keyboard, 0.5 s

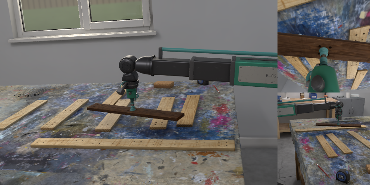R -62 482 1509, 0 100 0, -98 0 19, 0. Camera 577, -2 26 96, 100 8 0

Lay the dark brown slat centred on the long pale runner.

> a14 f20 s109 q15
